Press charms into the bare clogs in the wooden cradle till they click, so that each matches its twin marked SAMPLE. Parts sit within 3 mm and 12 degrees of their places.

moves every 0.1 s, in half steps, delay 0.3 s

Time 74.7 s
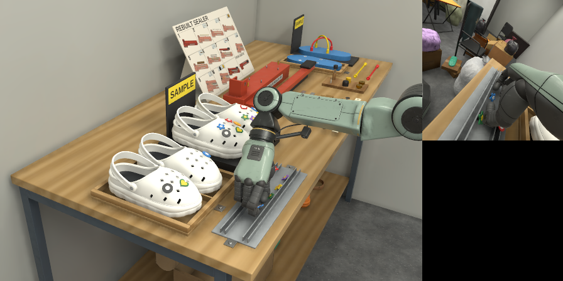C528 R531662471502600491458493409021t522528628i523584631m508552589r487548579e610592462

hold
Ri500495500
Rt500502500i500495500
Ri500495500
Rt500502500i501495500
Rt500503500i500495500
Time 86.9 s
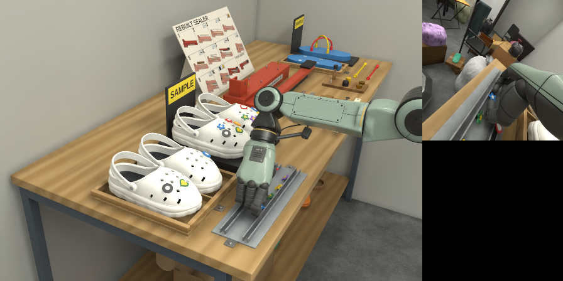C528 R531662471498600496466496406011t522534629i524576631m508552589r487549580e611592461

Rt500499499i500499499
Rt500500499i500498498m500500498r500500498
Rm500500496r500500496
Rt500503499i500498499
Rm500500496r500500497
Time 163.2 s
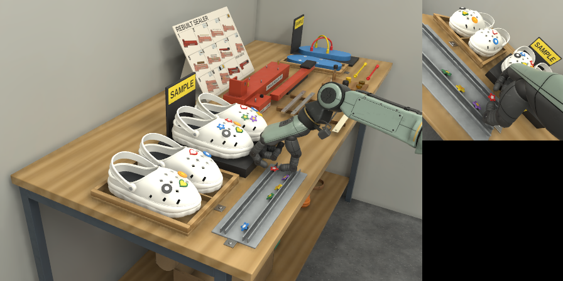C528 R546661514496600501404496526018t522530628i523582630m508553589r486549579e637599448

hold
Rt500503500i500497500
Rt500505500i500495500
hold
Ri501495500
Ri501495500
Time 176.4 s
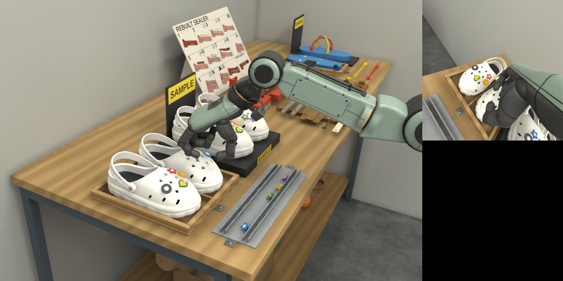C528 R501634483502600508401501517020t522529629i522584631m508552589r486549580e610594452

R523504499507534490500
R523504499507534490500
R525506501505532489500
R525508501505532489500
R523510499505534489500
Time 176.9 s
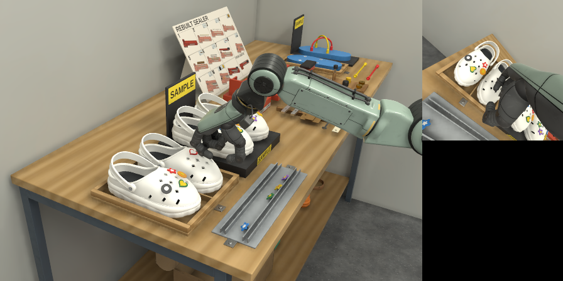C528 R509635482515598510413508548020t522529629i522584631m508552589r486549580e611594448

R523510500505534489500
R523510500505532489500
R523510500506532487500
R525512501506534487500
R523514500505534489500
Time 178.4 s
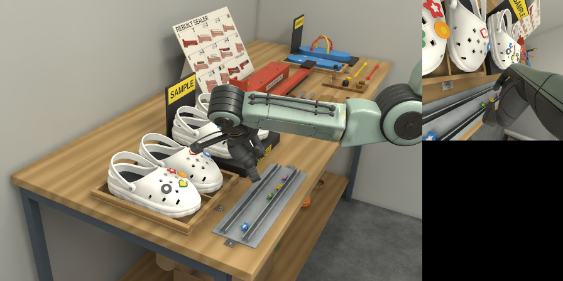C528 R529645482547588492496511599020t522529629i522584631m508552589r486549580e593586447

R523524500502524492500
R518522501502518494500
R516518501501512496500
R513514498501506498500
R507508498
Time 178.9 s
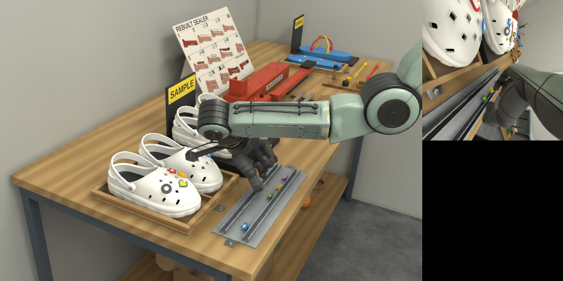C528 R536651482551584482525506597020t522529629i522584631m508552589r486549580e586582450

hold
hold
hold
hold
R503508503506506500500
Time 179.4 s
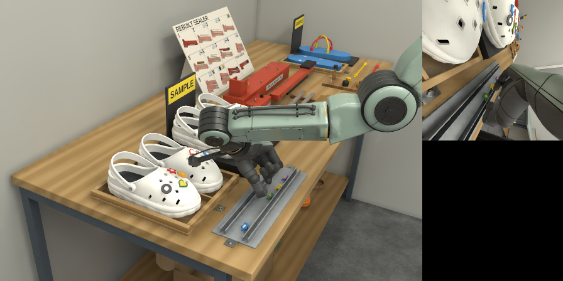C528 R538654482551583480531504595020t522529629i522584631m508552589r486549580e585581451

R507518504513512500500
R507520504515514498500
R505520504515514498500
R508520500
R511518499502502501500
R509514498
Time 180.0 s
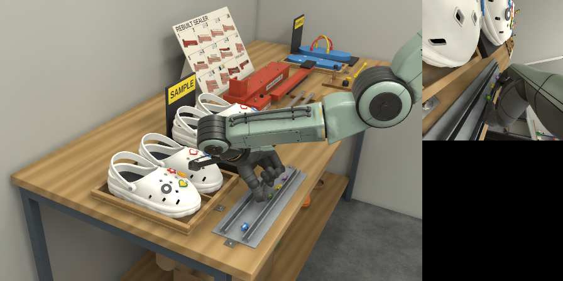C528 R540658483551585483539495592020t522529629i522584631m508552589r486549580e583579451

R507508498
R502504499
R502504499
hold
hold
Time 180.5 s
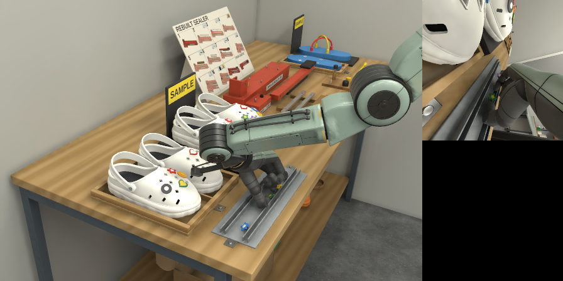C528 R541662483550585484541493591020t522529629i522584631m508552589r486549580e581578451

Rt500502500i500498500
Rt500505500i501495500
Ri501495500
Ri501495500
Ri501495500
Ri500495500
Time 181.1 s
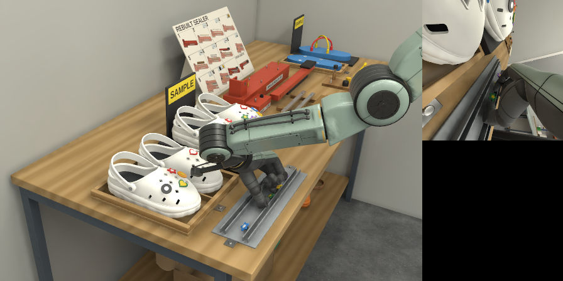C528 R541662483550585483541494591017t523531629i523581631m508552589r486549580e581578451

Rt499503500i500495500
Rt499504500i500495500
Rt500504500i501495500
Rt500504500i501495500
Rt500500499i500499499
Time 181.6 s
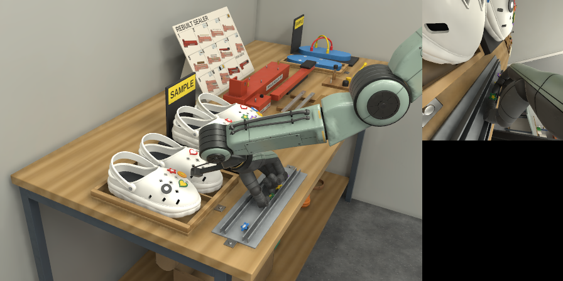C528 R541662483550585483541494591010t522534629i524573631m508552589r486549580e581578451

Rt500502499i500498498m500500498r500500498
Ri500498498m500500496r500500496
Rt500503499i500497499
Rm500500496r500500496
Rm500500496r500500497
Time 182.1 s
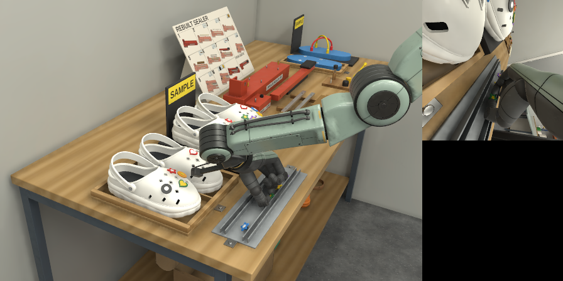C528 R541662483550585483541494591006t522536629i524570630m508552588r486549579e581578451

Rm500500496r500500497
Ri501496498r500501497
R502498501501498502500
R502494501501496504500
R501492498502492509500
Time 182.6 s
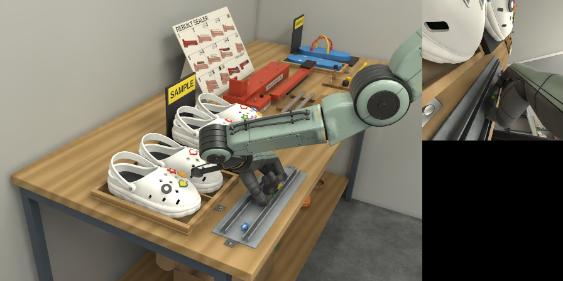C528 R541662483550585483541493591005t523537628i524570631m508552582r486549573e581578451

R503490497500490513500
R505486497501488517500
R507486498502484521500
R507488498503480524500
R505488497503480526500
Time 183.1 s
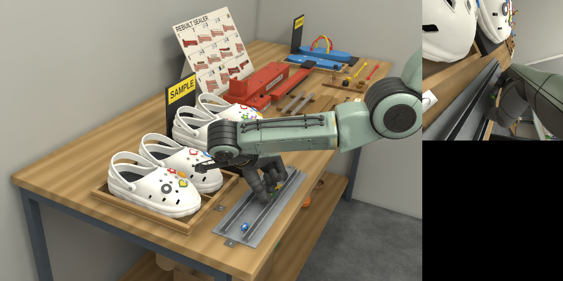C528 R541660482544589487536496593004t523537628i525569630m508552581r486550572e589584449

R507490498503480526500
R507494496503480526500
R507498496503480526500
R509500496501480525500
R509502496502484521500
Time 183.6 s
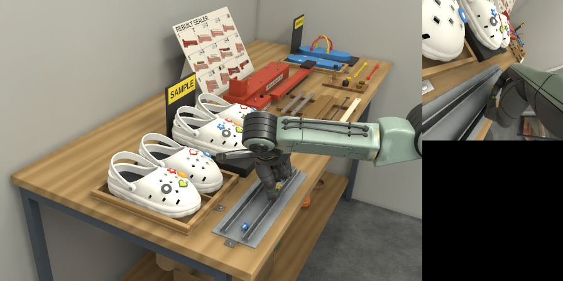C528 R542657482523597496518500598004t523537628i525569630m508552581r486550572e611594445

R507504496503488518500
R503504497500490513500t500502499i500497499m500501499
R502504499499492510500
hold
hold
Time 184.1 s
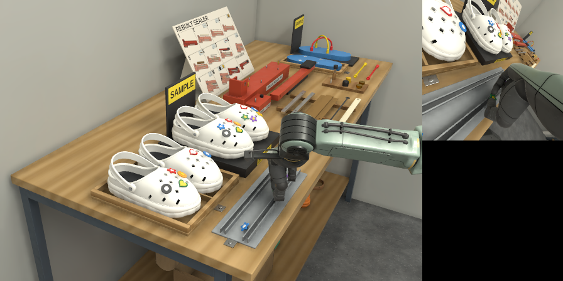C528 R544658481503600500502500600004t523537628i525569630m508552581r486550572e630599443

hold
hold
hold
R500502500
R498504499
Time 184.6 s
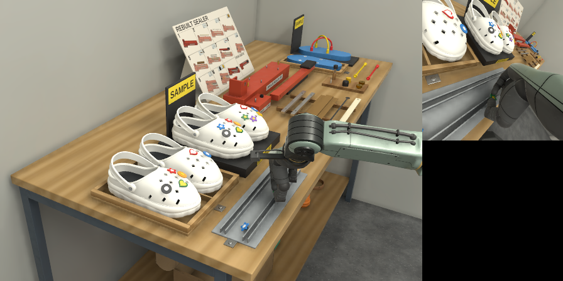C528 R544658481500600500500500600005t523537628i524569630m508553580r486550572e634599442

R498506499
R500508500
R500508500
R500506500
R500504500
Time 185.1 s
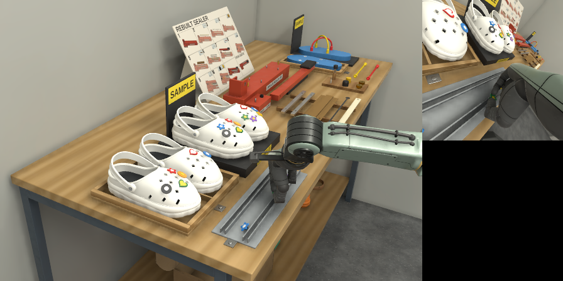C528 R543659481500600500500500600005t523537628i524569630m508553580r486550572e633599442

hold
hold
hold
Rt500501500i500498500
Rt501500500i500499500
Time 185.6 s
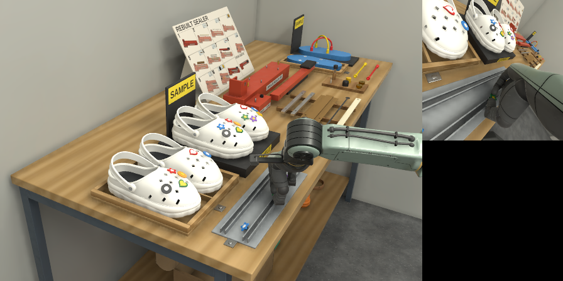C528 R543660481500600500500500600005t523537628i524569630m508553580r486550572e633599442

Rt500499500i500501500
hold
Rt500498500i500502500
Rt500498500i500502500
Rt500495500i499505500
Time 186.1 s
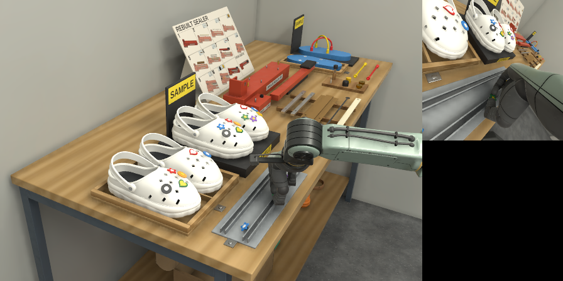C528 R543660481500600500500500600006t523537629i524570631m508553580r486550572e633599442

Rt500493501i499510500m500499505r500499504
Rt499492500i498512500m500500506r500499506
Rt500496500m500500507r500499506
Rt500499500m500500505r500500504
Rt500501500
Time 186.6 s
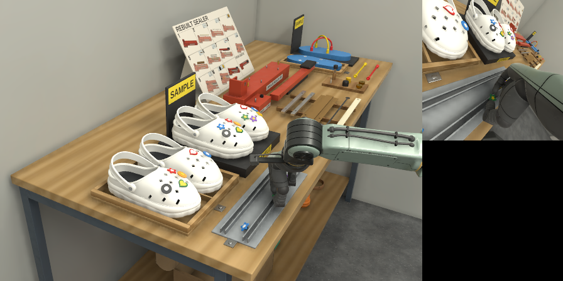C528 R543660481500600500500500600016t523530629i523578631m508552583r486549574e633599442

Rt500501500
Rr500500501
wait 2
R500498500502496501500
R500496500502490501500
R502494501500484500500
R502490501500480500500
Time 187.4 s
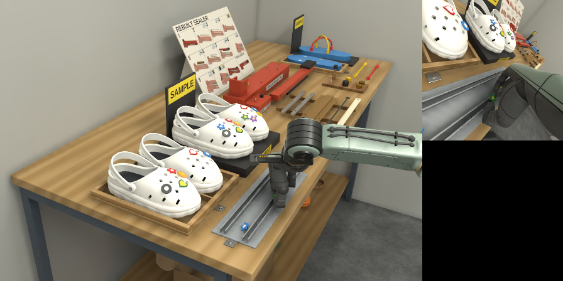C528 R543660481500600500500500600021t522528629i522584631m508552589r486549580e633599442

R502488501502476501500
R504488501502470501500
R504488501501468502500
R504488499501468502500
R502488499501466502500
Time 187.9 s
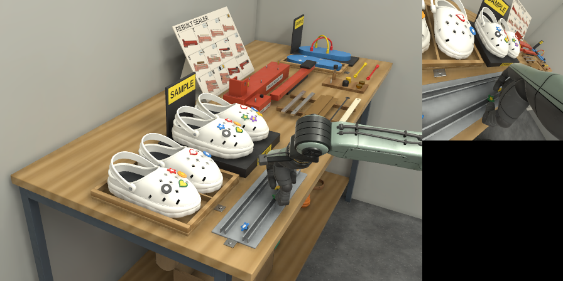C528 R544658481500600501483499599021t522528629i522584631m508552589r486549580e638599442

R502488501502466501500
R504488501502468501500
R504488501499468502500
R504490499499468502500
R504490501501468502500
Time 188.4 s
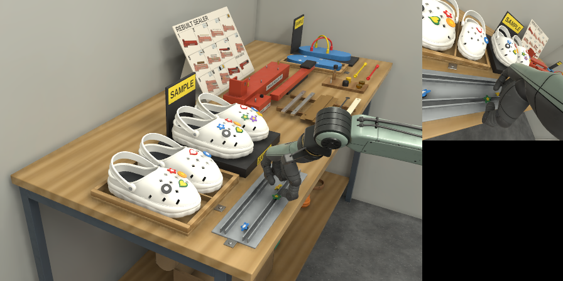C528 R544655481499600502453498588021t522528629i522584631m508552589r486549580e648599441

R504494501502468501500
R502500501502470501500
R502502501502474501500
R504504501500478500500
R502506501499484502500
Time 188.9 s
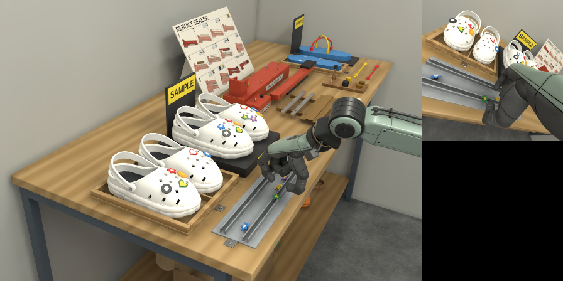C528 R545652481497600502428497569021t522528629i522584631m508552589r486549580e654599438

R502506501499490502500
R500504500500494500500
hold
hold
hold
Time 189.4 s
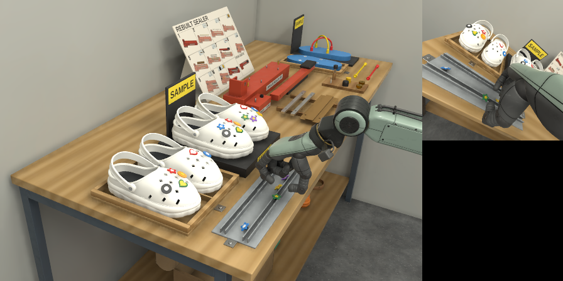C528 R546653482496600502416495554021t522528629i522584631m508552589r486549580e656599436

hold
R492516498500494500500
R484532497500486500500
R486532498
R494524500
R500516500
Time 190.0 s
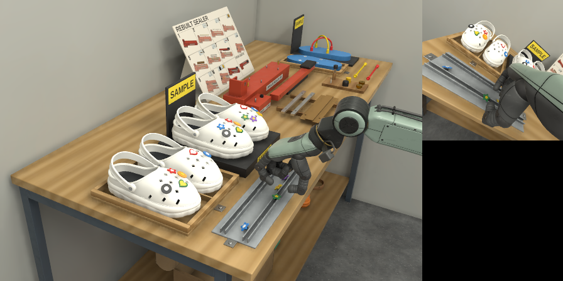C528 R545655481496600502415496552021t522528629i522584631m508552589r486549580e655599437

R502510501
R500504500
hold
hold
hold
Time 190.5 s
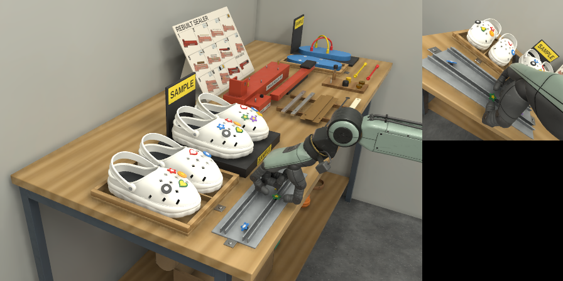C528 R543661481496600502412496548021t522528629i522584631m508552589r486549580e654599437

Rt500502500i500498500
Rt500505500i501495500
Ri501495500
Ri501495500
Rt500502500i501495500
Ri501495500
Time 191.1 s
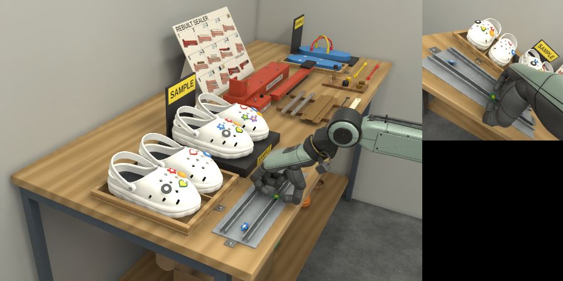C528 R543661481496600502412496548018t522530629i523582631m508552589r486549580e654599437

Rt499502500i500495500
Rt500503500i500495500
Rt500504500i500495500
Rt500504500i500500499
Rt500501500
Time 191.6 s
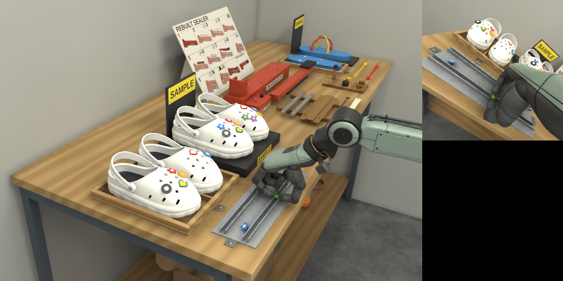C528 R543661481496600502412496548010t522534629i524574631m508552589r486549580e654599437

Rt500501499i500497499r500500499
Ri501495499m500500496r500500496
hold
Rt501502499i501496499m500500496r500500496
Rt500503499m500500496r500500497
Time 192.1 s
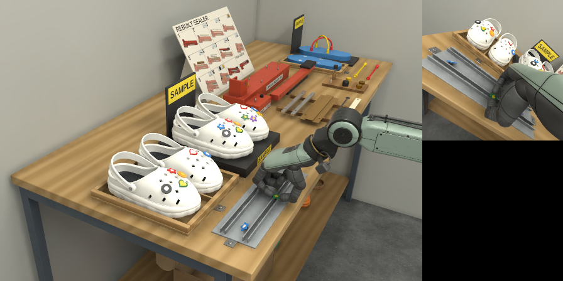C528 R543661481496600502412496548006t522537629i524572630m508552589r486549579e654599437

Rm500500496r500500497
Rt500503499i500497499r500501497
R500498500m500500498
R502496501
R502492501
